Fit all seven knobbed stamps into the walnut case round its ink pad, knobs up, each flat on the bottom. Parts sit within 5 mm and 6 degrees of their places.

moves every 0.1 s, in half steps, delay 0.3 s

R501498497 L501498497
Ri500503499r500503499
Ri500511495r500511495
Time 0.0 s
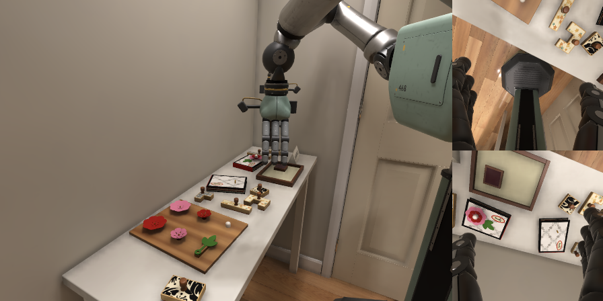C518 R548549492500600499488499401126t500425645i523574647m500574647r477574647e609445525 L530553407500600499512501599126t500576645i523426647m500426647r477426647e549456340

Ri500517491r500517491
R504498498i500519489r500519489
Ri500514491r500514491
Ri500512491r500512491
Ri500509493r500509493
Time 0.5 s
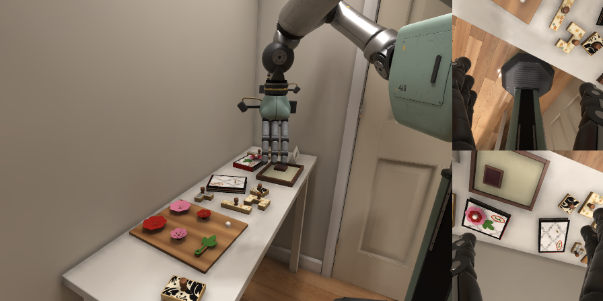C518 R548549492501600499488499401126t500425645i523588640m500574647r477588640e609445525 L530553407500600499512501599126t500576645i523426647m500426647r477426647e549456340

hold
Ri500504497r500504497
B504503501
B514512503
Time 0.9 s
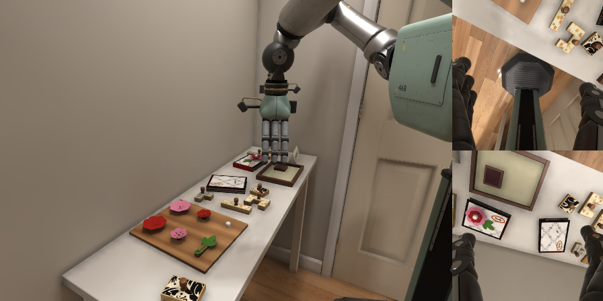C518 R548549492500600499488499401126t500424645i523601631m500574647r477601631e609445525 L530553407500600499512501599126t500576645i523426647m500426647r477426647e549456340

L500500496 B526522506
B535530508
B539533509
B536531508
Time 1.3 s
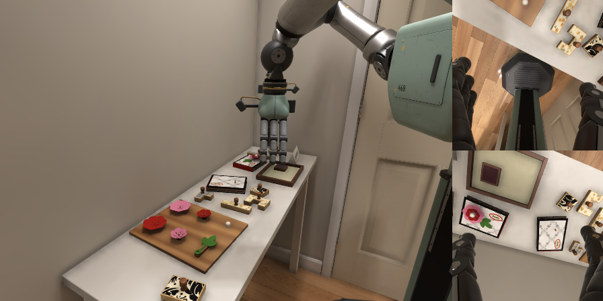C518 R545549489500600499488499401126t500424645i523603629m500574647r477603629e606445524 L527553405499600499512501599126t500576645i523426647m500426647r477426647e547456338

B528524506
B516514503
hold
hold
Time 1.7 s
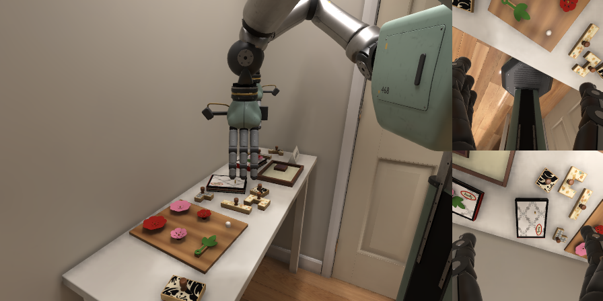C518 R521550472501600500491500400126t500424645i523603629m500574647r477603629e582445509 L506554387500600500509500600126t500576645i523426647m500426647r477426647e529456321

hold
hold
hold
hold
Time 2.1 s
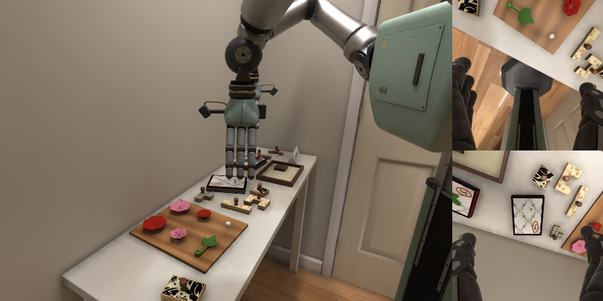C518 R523549473500600499491499400126t500424645i523603629m500574647r477603629e581445508 L508553388499600499509501600126t500576645i523426647m500426647r477426647e528456321

hold
R506496500
hold
hold
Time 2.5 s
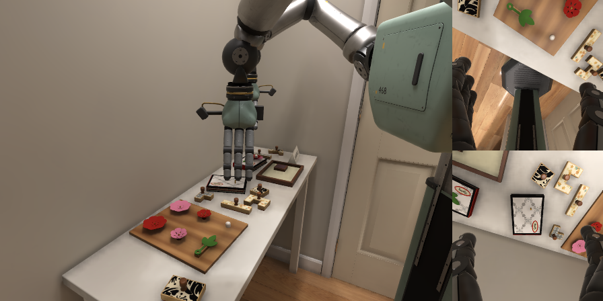C518 R521549472501600500491500400126t500424645i523603629m500574647r477603629e581445508 L506554387500600499509501600126t500576645i523426647m500426647r477426647e527456320

R507508517500492500500t500503500m500497500
R513518538500480500500t500507500m500493500
R523526562500468500500t500510500m500490500
R529532577500458500500t500511500m500490500
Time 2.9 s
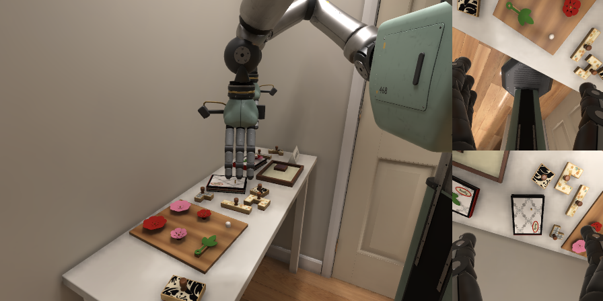C518 R522550474501600499493499400126t500425645i523603629m500573647r477603629e582446509 L506553387499600499509501600126t500576645i523426647m500426647r477426647e527456321

R528536581502450499500t500510500m500490500
R529536583502446499500t500508500m500489500
R528536581502442499500t500506499m500489499
R527536579502438499500t500506499m500489499
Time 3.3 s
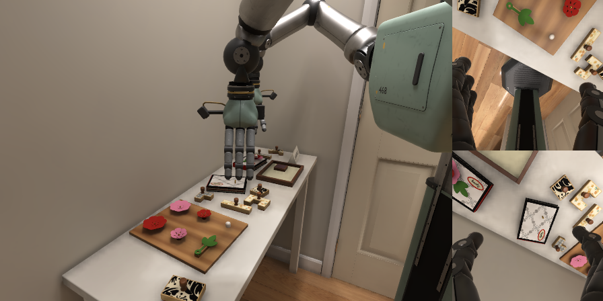C518 R527557489501600499523499403106t500437646i523603629m500561647r477603629e589451516 L506553387499600499509501600126t500576645i523426647m500426647r477426647e527456321

R528536581503434501500t500506500m500489500
R527534579501434502500t500507500m500489500
R530536581500432500500t500508500m500489501
R529536583502432499500t500509500m500488500
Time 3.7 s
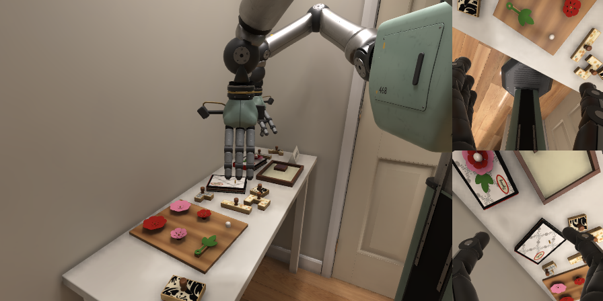C518 R532564505501600500559499419089t500443645i523603629m500549646r477603629e594454520 L506553387500600499509501600126t500576645i523426647m500426647r477426647e527456320

R528534581502434499500t500509500m500495500
R528536581500432500500t500509500m500495500
R528536581500434500500t500509500m500496500
R530536581500438500500t500509500
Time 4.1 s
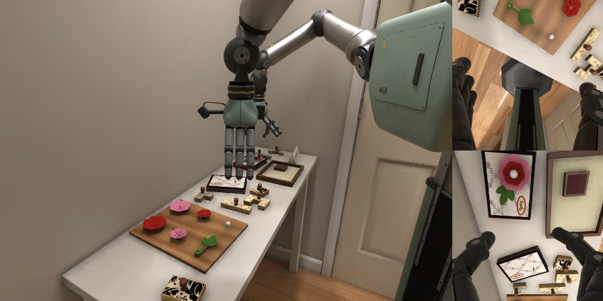C518 R537572524500600500590499457068t500451645i523603629m500537647r477603629e600458523 L506553387500600499509501600126t500576645i523426647m500426647r477426647e527456320

R529540579501440502500t500509500m500498500
R527544578501444502500t500503499i500499501m500494499r500499501
R526546576503450501500t500509498i500496503m500484496r500496503
R526548569502454499500t500502500i500500499m500501500r500500499
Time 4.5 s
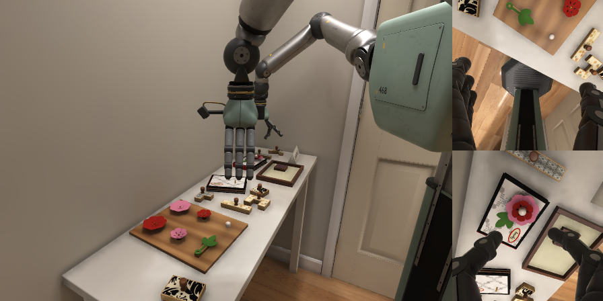C518 R544582544500600499600500510053t500461645i523603629m500532647r477603629e600461524 L506553387500600499509501600126t500576645i523426647m500426647r477426647e527456320

R522540554500466500500t500502500i500501499m500505501r500501499
R515528537501478502500m500509502
R509512518
hold
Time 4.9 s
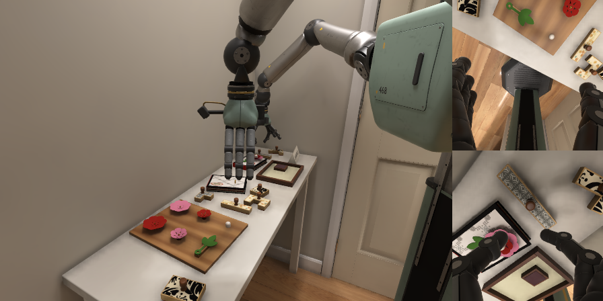C518 R548593559501600499591500542045t500466645i523601630m500528646r477601630e595468526 L506553387500600499509501600126t500576645i523426647m500426647r477426647e527456320

R501496497502500499500
hold
hold
hold
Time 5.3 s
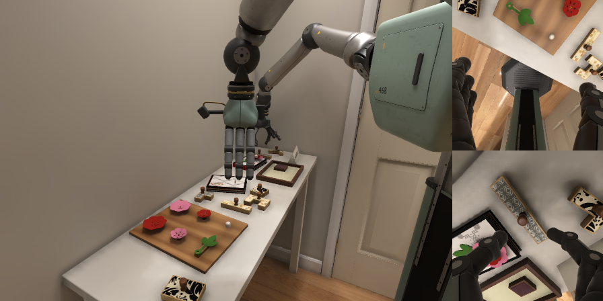C518 R549595562500600500589500546048t500466645i523603629m500532647r477603629e595470526 L506553387499600499509501600126t500576645i523426647m500426647r477426647e527456320

hold
hold
R503494497
R502494495
hold
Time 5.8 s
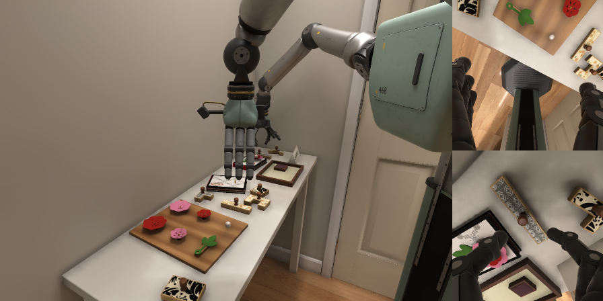C518 R549595562500600500589500546048t500466645i523603629m500532647r477603629e594470526 L506553387500600499509501600126t500576645i523426647m500426647r477426647e527456320

R503496497
hold
hold
R497510499t500502500m500497500
R494524500t500506500m500494500
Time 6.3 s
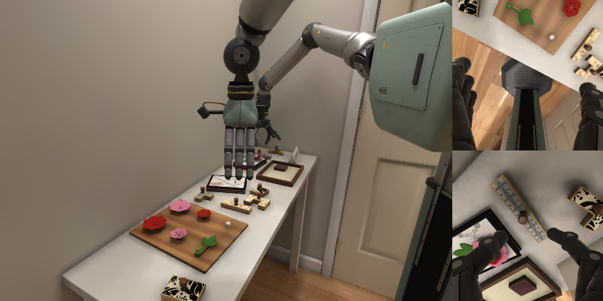C518 R549594561500600500589499546048t500466645i523603629m500532647r477603629e595469526 L506553387500600499509501600126t500576645i523426647m500426647r477426647e527456320

R494534502501500502500t500509500m500490500
R496536501t500512500m500489500
R500530500t500512500m500488500
R501520497t500512500m500489500
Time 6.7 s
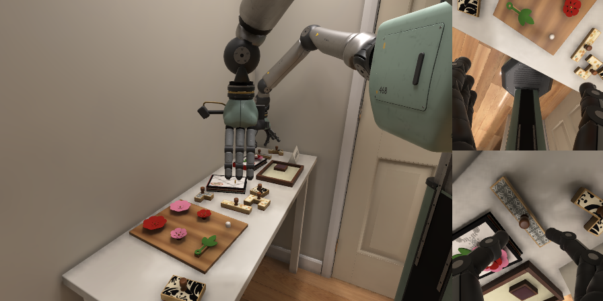C518 R548598562501600500589499546043t500468645i523603629m500528647r477603629e593471526 L506553387500600499509501600126t500576645i523426647m500426647r477426647e527456320

Rt500505500m500494500
R501500497t500505500m500496500
Rt500502500m500496499
Rt500505498i500497503m500491496r500497503
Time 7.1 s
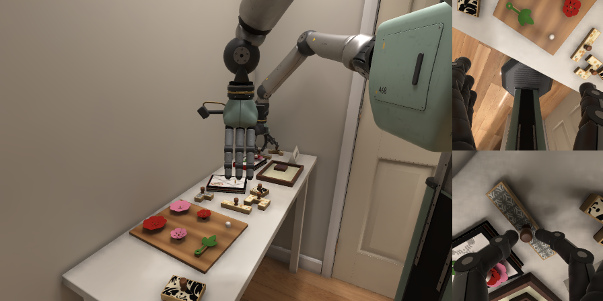C518 R547604562500600500589500546015t500482645i523603629m500515647r477603629e590477527 L506553387500600499509501600126t500576645i523426647m500426647r477426647e527456320

Rt500509497i500494505m500485494r500494505
Rt500509496i500494505r500494505
Ri500494505r500494505
Ri500494505m500488495r500494505
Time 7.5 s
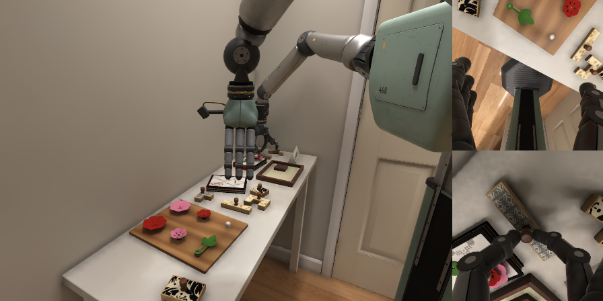C518 R547605562500600500589500546011t500483645i523601631m500512646r477601631e590477527 L506553387500600499509501600126t500576645i523426647m500426647r477426647e527456320

Rt500508497i500494505r500494505
Ri500493505r500493505
R504492499m500488495
R503474497
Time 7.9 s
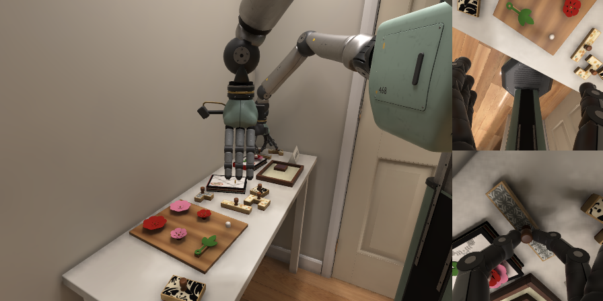C518 R547605562500600500589500546010t500484644i523594637m500512646r477594637e590477527 L506553387500600499509501600126t500576645i523426647m500426647r477426647e527456320

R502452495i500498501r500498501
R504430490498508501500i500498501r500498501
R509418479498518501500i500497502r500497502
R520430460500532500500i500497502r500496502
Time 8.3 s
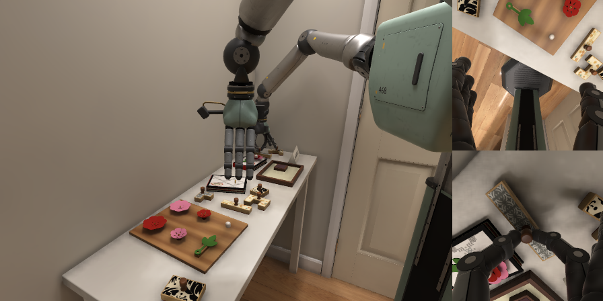C518 R547600562499600500589500546010t500484644i523588640m500512646r477588640e592473526 L506553387500600499509501600126t500576645i523426647m500426647r477426647e527456320

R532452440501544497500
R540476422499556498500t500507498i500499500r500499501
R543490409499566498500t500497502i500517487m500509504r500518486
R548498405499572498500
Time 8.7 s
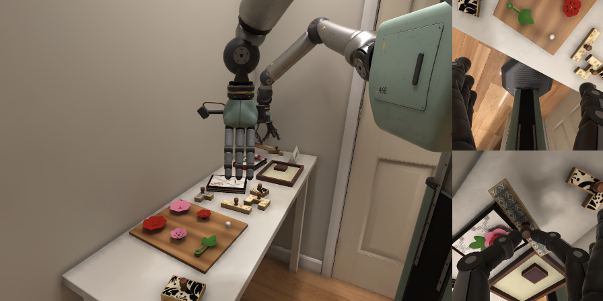C518 R551586554499600500597500525000t500488643i523585642m500504643r477584643e603463526 L506553387500600499509501600126t500576645i523426647m500426647r477426647e527456320

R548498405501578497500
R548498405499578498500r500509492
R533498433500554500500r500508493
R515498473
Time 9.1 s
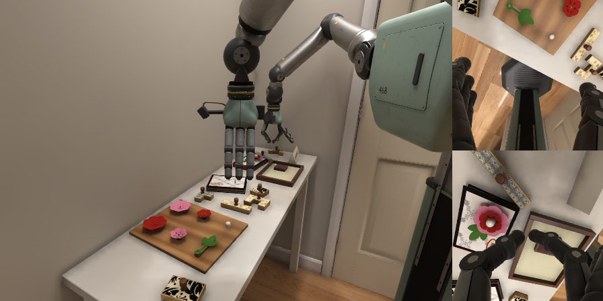C518 R561585535501600500596499472007t500486644i523600631m500511646r477597634e615461526 L506553387500600499509501600126t500576645i523426647m500426647r477426647e527456320

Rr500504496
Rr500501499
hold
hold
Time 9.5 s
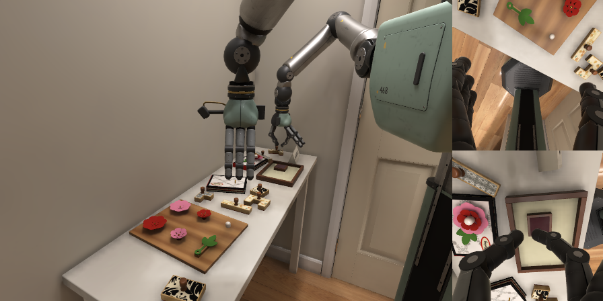C518 R565585526501600500586499450009t500486644i523602629m500512647r477603629e618460525 L506553387500600499509501600126t500576645i523426647m500426647r477426647e527456321

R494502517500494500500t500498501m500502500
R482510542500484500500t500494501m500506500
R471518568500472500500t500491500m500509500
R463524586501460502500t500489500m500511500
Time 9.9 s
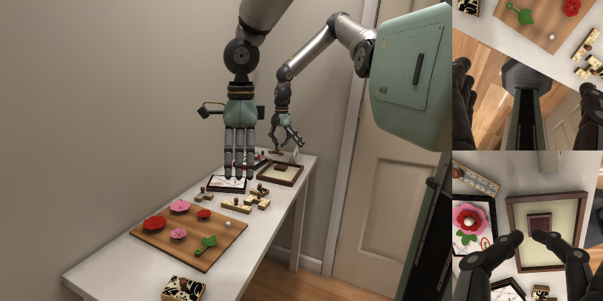C518 R565585528501600500587499451010t500486645i523602629m500513647r477603629e618460526 L506553387500600499509501600126t500576645i523426647m500426647r477426647e527456320

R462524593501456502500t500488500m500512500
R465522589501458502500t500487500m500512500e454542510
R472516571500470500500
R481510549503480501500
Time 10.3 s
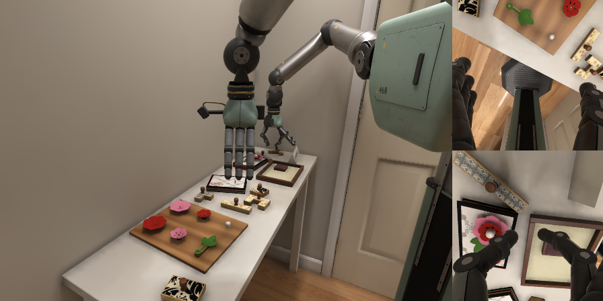C518 R557590545500600500597500476030t500476645i523602629m500524647r477603629e612469529 L506553387500600499509501600126t500576645i523426647m500426647r477426647e527456321

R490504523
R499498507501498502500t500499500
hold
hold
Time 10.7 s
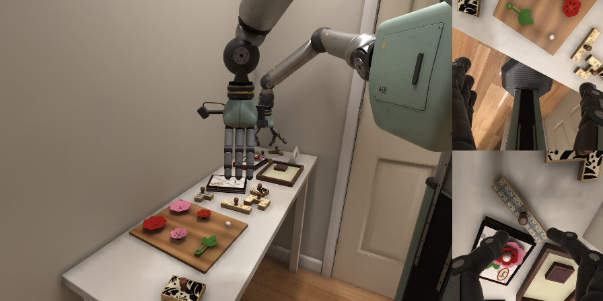C518 R552593557500600500600500492047t500467645i523602629m500532647r477603629e605473529 L506553387500600499509501600126t500576645i523426647m500426647r477426647e527456320

hold
R500512496t500502500m500498500
R499526496t500506500m500494500
R501536497502500499500t500509500m500491500
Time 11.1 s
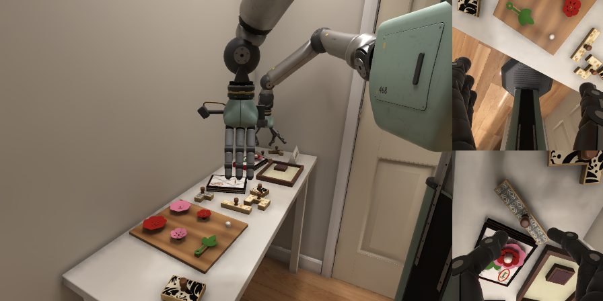C518 R552593557500600500600500493048t500466645i523602629m500532647r477603629e605474529 L506553387499600499509501600126t500576645i523426647m500426647r477426647e527456320

R499538498t500511500m500489500
R501532497t500512500m500488500
R501520497t500510500
R501508497t500504499i500499501m500494498r500498502
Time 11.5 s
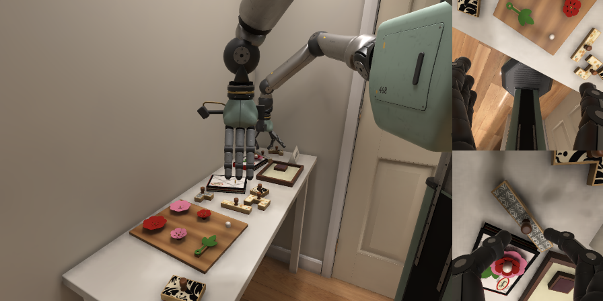C518 R551601557500600500600500493034t500473645i523602629m500524647r477603629e602478530 L506553387500600499509501600126t500576645i523426647m500426647r477426647e527456320

R503500497t500501500i500501500m500499500r500499500
Rt500503500m500497500
Rt500502500m500498500
Rt500507498i500497502m500491497r500500499
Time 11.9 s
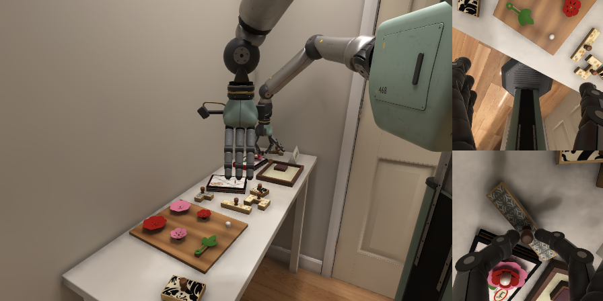C518 R551605557500600500600500493017t500481645i523602629m500516646r477602629e600480530 L506553387500600499509501600126t500576645i523426647m500426647r477426647e527456320

Rt500502500i500501499m500498500r500504497
Rt500503499i500501499m500497499
Rt500506498i500501499m500491497r500502498
Rt500510496i500497503m500485494r500497502
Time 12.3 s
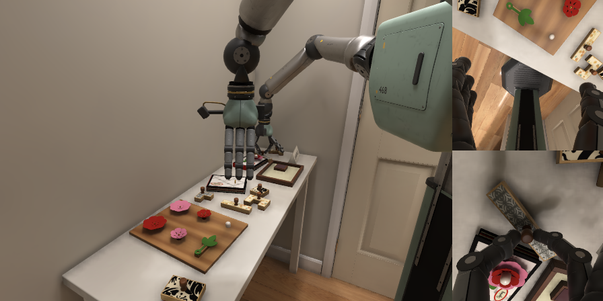C518 R551605557500600500600500493012t500483645i523599632m500513646r477598634e600480530 L506553387500600499509501600126t500576645i523426647m500426647r477426647e527456320

Ri500494505r500494505
R502492499i500493505r500494504
R501472497i500494505m500487495r500496503
R502448495i500495503
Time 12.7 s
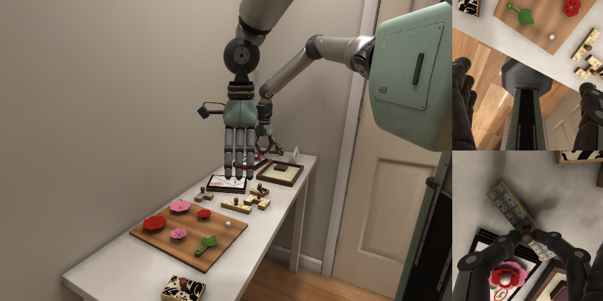C518 R551605557500600500600500493010t500484644i523597634m500512646r477594636e600480530 L506553387500600499509501600126t500576645i523426647m500426647r477426647e527456320

R506426487500508500500i500494504m500488495r500495503
R510416477500516500500t500508497r500498501
R521426455500526500500i500494503
R533450431502534499500i500497502r500497501
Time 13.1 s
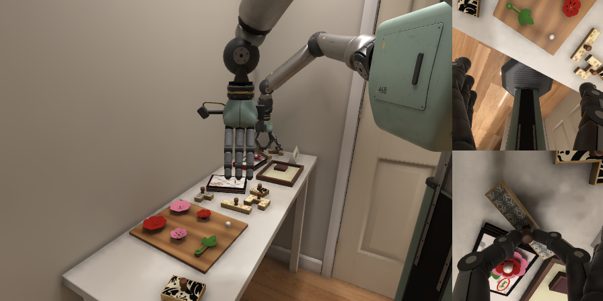C518 R551595556500600500600500490010t500484644i523590639m500512646r477590639e605475530 L506553387500600499509501600126t500576645i523426647m500426647r477426647e527456320

R542476412502544499500
R546490404499552498500i500497501r500495503
R548498399499556498500i500499500r500494503
R548498399500556500500
